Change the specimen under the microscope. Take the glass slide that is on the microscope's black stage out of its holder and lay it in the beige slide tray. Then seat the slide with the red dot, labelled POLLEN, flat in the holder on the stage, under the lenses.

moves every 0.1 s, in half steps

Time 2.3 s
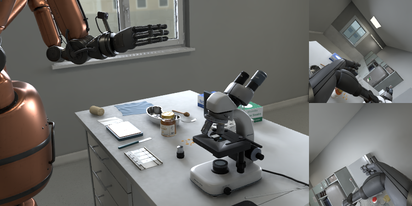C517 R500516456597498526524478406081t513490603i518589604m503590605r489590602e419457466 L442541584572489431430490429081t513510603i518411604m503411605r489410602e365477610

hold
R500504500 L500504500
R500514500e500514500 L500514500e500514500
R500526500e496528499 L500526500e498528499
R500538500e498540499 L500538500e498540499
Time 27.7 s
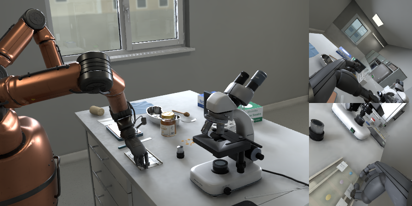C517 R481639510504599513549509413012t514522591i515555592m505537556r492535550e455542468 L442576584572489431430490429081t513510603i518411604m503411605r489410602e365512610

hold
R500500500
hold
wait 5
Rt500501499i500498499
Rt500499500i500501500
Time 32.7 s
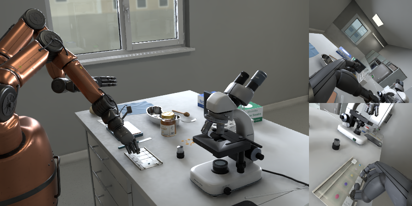C517 R473634531530594518547502412014t514521590i514557591m505536562r492534555e396533547 L442576584572489431430490429081t513510603i518411604m503411605r489410602e365512610

R476512555505502485500
R483518539503500490500i500501500
R492518518501500496500
R499514504
R501508498
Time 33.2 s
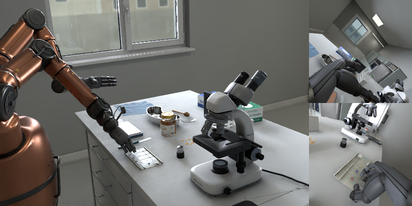C517 R470637539537591520546500411015t514520590i514559592m505536563r492534556e387541551 L442576584572489431430490429081t513510603i518411604m503411605r489410602e365512610

hold
hold
hold
R498502499
R496506499
R496508499
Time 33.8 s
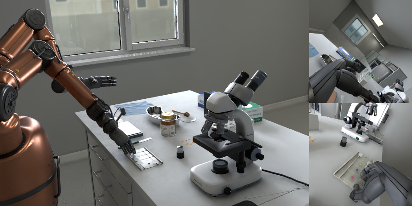C517 R469639539537591520546500411015t514520590i514559592m505536563r492534556e387541552 L442576584572489431430490429081t513510603i518411604m503411605r489410602e365512610

hold
R500502500
R500502500
R501504498
hold
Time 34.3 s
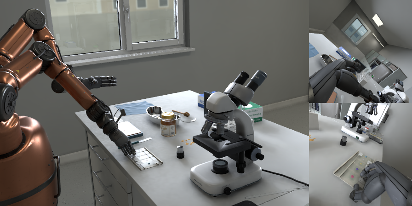C517 R469640539537591520546500411015t514520590i514558591m505536563r492534556e387542552 L442576584572489431430490429081t513510603i518411604m503411605r489410602e365512610

R500498500
hold
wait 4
R499500502
R499500504
R496502505
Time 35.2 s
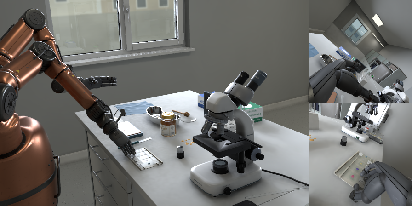C517 R469639540537591520546500411015t514520590i514559592m505536563r492534556e387542552 L442576584572489431430490429081t513510603i518411604m503411605r489410602e365512610

R496504505
R496504507
R496506507i499500500
R499504504495502509500
R501504503490502518500
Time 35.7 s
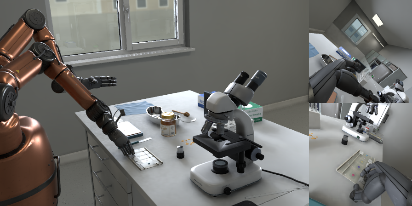C517 R468640541535592518546500411015t514520590i514558591m505536563r492534556e388542552 L442576584572489431430490429081t513510603i518411604m503411605r489410602e365512610

R504504501488502524500
R502504501488502525500
R502504501488502525500i500501501
R502504501489502522500
R503504499493500515500
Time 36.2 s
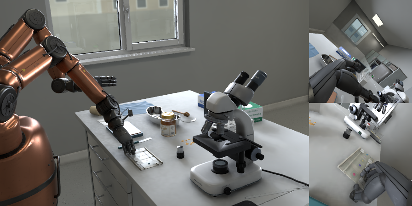C517 R468641541516599507544499410015t514520590i514558591m505536563r492534556e401537547 L442576584572489431430490429081t513510603i518411604m503411605r489410602e365512610

Ri499501501
hold
Rt500505500i500496501
hold
R500504500i500495500
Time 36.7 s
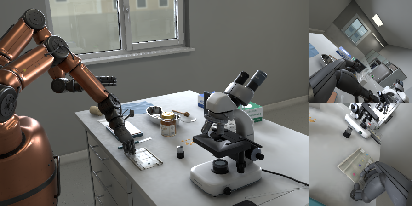C517 R468641541513599506544499410013t514522591i514557592m505536563r492534556e403537546 L442576584572489431430490429081t513510603i518411604m503411605r489410602e365512610

Rt500500499i500499499m500500499r500500499
R500504500t500501499i500497498m500500497r500500497
R500498500
R498490499t500503499m500500497
R498484499i500497500m500500497r500500498
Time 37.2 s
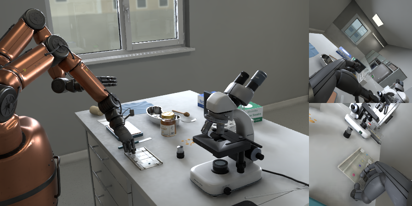C517 R468640541513599506544500410011t514522590i515555591m505536559r492534553e403536546 L442576584572489431430490429081t513510603i518411604m503411605r489410602e365512610

R500482500t500503499r500500498
R500480500m500500498
R501480498t500502500r500501499
R501486498
hold
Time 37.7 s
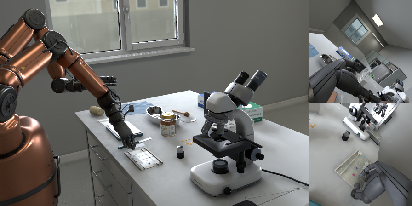C517 R468635541513599506544500410010t514523590i514555592m505537557r492534551e402532545 L442576584572489431430490429081t513510603i518411604m503411605r489410602e365512610

hold
hold
R506480489503492499500
R512460475504484495500
R524448451504480493500
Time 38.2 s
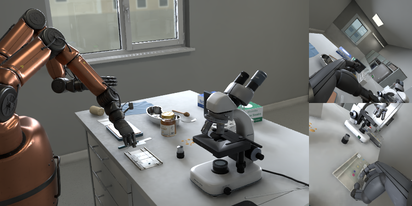C517 R470631539514599508549500413010t514523591i514555592m505537557r492535551e401528544 L442576584572489431430490429081t513510603i518411604m503411605r489410602e365512610

R536446432504478493500
R545454418506482495500
R549468413503486497500
R551474411503488497500
R551474411503488497500
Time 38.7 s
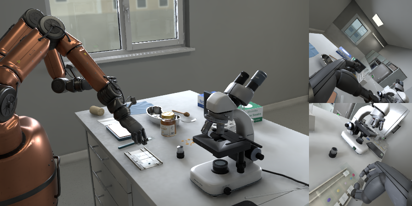C517 R481620518516598515563501422011t514523591i514555592m505537557r492535551e406518536 L442576584572489431430490429081t513510603i518411604m503411605r489410602e365512610

R549474411502488494500
R549474411502488494500
R549474411503488497500
R550474409503488497500
R549474411503488497500e553486437
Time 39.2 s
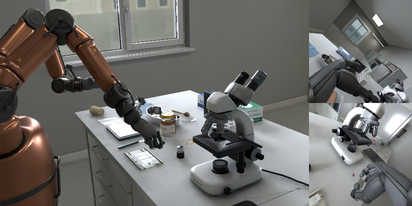C517 R495614494518597519571501430011t514523591i514555592m505537557r492535551e420514523 L442576584572489431430490429081t513510603i518411604m503411605r489410602e365512610

R551474411503486497500
R551474413503488497500
R551474411503488497500
R549474411503488497500e543484404
R551476411503486497500e536488398
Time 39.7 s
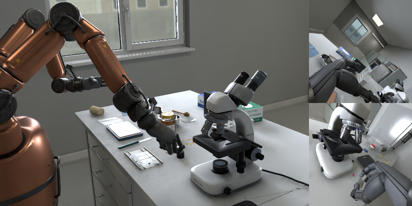C517 R508607470518595524579501439011t514522591i514556592m505537557r492535551e433509499 L442576584572489431430490429081t513510603i518411604m503411605r489410602e365512610

R559476420501482498500
R567476427499476497500e527500374
R570476445494470498500e527516410
R568482463491468501500e530534459
R564488483489466503500
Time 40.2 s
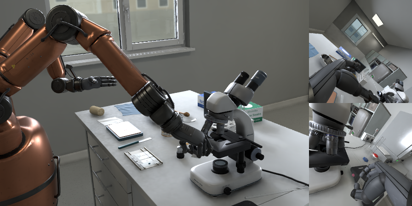C517 R524601454514596525590499456011t514522591i514556592m505537557r492535551e441511475 L442576584572489431430490429081t513510603i518411604m503411605r489410602e365512610

R563492495488466505500
R559494506488466505500
R554496515489466503500
R540498532489472501500
R522502549491480501500
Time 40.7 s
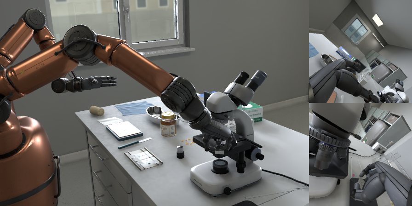C517 R540600455503599517599499488011t514523591i514556592m505537557r492535551e449525476 L442576584572489431430490429081t513510603i518411604m503411605r489410602e365512610

R509502551494486500500
R504500539496492499500
R502500520
R500500506
hold
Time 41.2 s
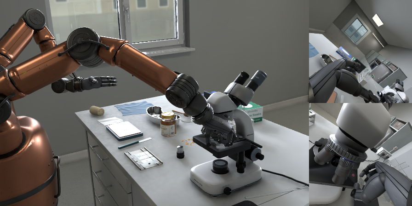C517 R542601463501599514600499495011t514523591i514556592m505537557r492535551e450527480 L442576584572489431430490429081t513510603i518411604m503411605r489410602e365512610

hold
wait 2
R498500499
R497502503
R496504507
R496506507
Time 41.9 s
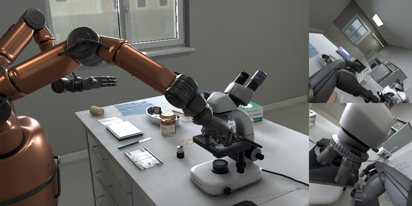C517 R541601464502599514600499495011t514523591i514556592m505537557r492535551e449526481 L442576584572489431430490429081t513510603i518411604m503411605r489410602e365512610

R498506506
R499506502
R500506500
R498506499
R498506499
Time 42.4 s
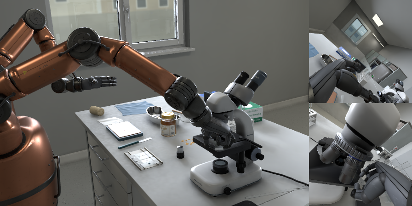C517 R541603465502599514600499495011t514523591i514556592m505537557r492535551e449527481 L442576584572489431430490429081t513510603i518411604m503411605r489410602e365512610

R500506500
R500506500
R500506500
R498506499
R500498500
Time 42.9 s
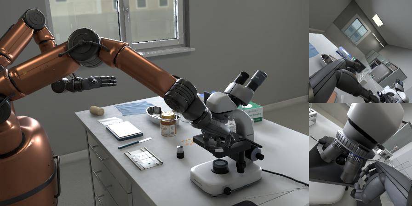C517 R541604465502599514600499495011t514523590i514556592m505537557r492535551e450527481 L442576584572489431430490429081t513510603i518411604m503411605r489410602e365512610

hold
hold
hold
hold
hold
Rt500501499i500499499
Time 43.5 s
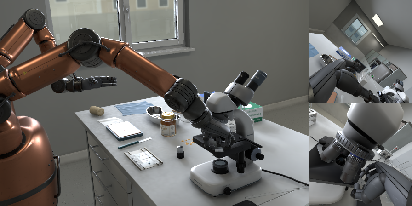C517 R541604465502599514600499495011t514523591i514556592m505537557r492535551e450527481 L442576584572489431430490429081t513510603i518411604m503411605r489410602e365512610

Rt500499500i500499500
R498500499t500498500i500502500
Rt499495501i499505500
Rt499495500i499506500
hold
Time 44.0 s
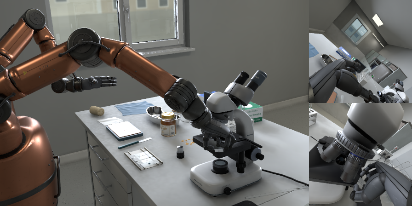C517 R541604465502599514600499495017t513518591i514560592m505537557r492535551e450527481 L442576584572489431430490429081t513510603i518411604m503411605r489410602e365512610

hold
hold
R500496500i500501500
R500488500
R500480494507504498500m500500502r500500501
R499478483516514495500i500499500m500500504r500499503
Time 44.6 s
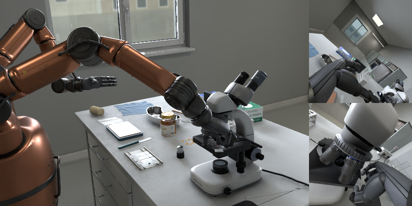C517 R541602465502599516600499494020t513517591i514562592m505536557r492535551e449526480 L442576584572489431430490429081t513510603i518411604m503411605r489410602e365512610

R497482478522524490500t500491503i499511504m500500504r500499504
R495488482525526489500t500486509i499518512m500500503
R494494486525526489500t500481512i500525510m500500502r500500502
R493498487525526489500t502481509i500516506
R495500490525524489500t501486504
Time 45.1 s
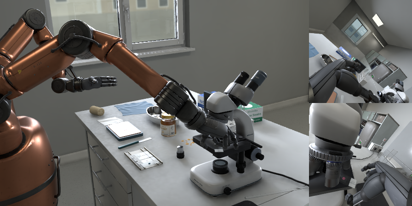C517 R540599461517592534595493470053t513496603i513588603m505536562r492534555e446520473 L442576584572489431430490429081t513510603i518411604m503411605r489410602e365512610

R493500489525524489500t499493500
R492500491526524489500
R494500492526526489500
R494502492524526491500
R494502494524526491500
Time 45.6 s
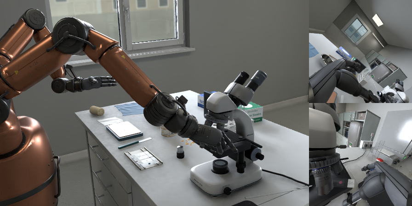C517 R539599459535580548585494448060t513489603i513589604m505536562r492534555e445517469 L442576584572489431430490429081t513510603i518411604m503411605r489410602e365512610

R494502492525526493500
R494504492525528495500
R494504492524528497500
R495504494525528500500
R495506494525528502500
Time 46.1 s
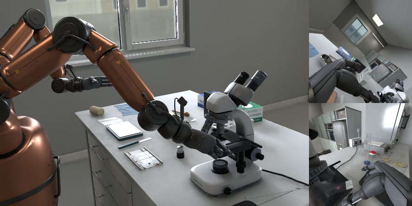C517 R538600457552566554569506428060t513489603i513589604m505536562r492534555e445517471 L442576584572489431430490429081t513510603i518411604m503411605r489410602e365512610

R495506494523528505500
R495506496523528507500
R497506495523528507500
R497506495524526510500
R498506493524526512500
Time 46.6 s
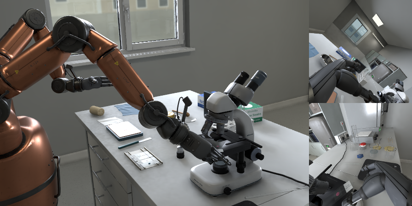C517 R538601456562558553547527416060t513489603i512589604m505536562r492534555e444516470 L442576584572489431430490429081t513510603i518411604m503411605r489410602e365512610

R497508495523526514500
R497508497522524515500
R499506496522524517500
R499508496522524517500
R499508496522524517500
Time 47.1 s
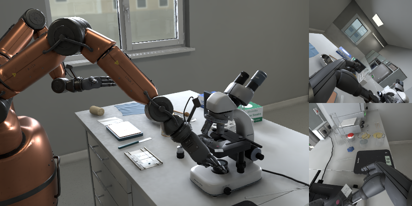C517 R538604455566556550522550416060t513489603i512589604m505536562r492534555e443516463 L442576584572489431430490429081t513510603i518411604m503411605r489410602e365512610

R499506496522524517500
R499506496522524517500
R499508497522522517500
R499508497522522517500
R499508496522524517500e503516476
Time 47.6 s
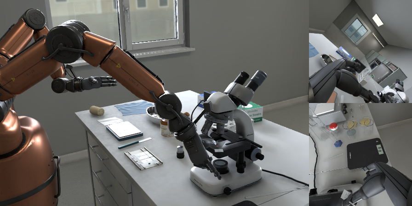C517 R537606454567557547494568426060t513489603i512589604m505536562r492534555e444519456 L442576584572489431430490429081t513510603i518411604m503411605r489410602e365512610

R499506496520522515500e504516480
R499506496517518512500
R498504499510510507500
R500500500503504503500
hold
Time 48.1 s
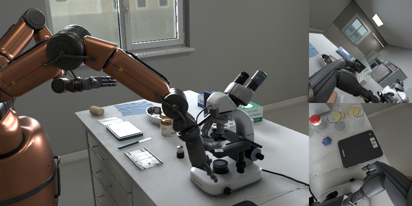C517 R537607453568557545478575437060t513489603i512589604m505536562r492534555e445522454 L442576584572489431430490429081t513510603i518411604m503411605r489410602e365512610

hold
hold
Ri501500500m500500504r500500501
Ri503500500m499504519r500499511
Ri504501500m498524537r498510535
Ri504501500m498544536r497537545
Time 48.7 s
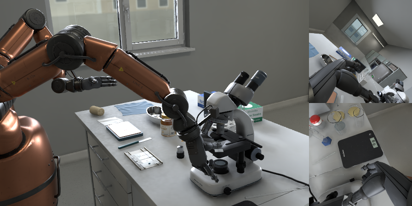C517 R537607453568558545479575437063t513489603i515589604m504541583r492533570e445522454 L442576584572489431430490429081t513510603i518411604m503411605r489410602e365512610

Rm499544522r497551533
Rm500531506r499542512
Rm500515500r501524500
Rm500507500r501511498
R497500501
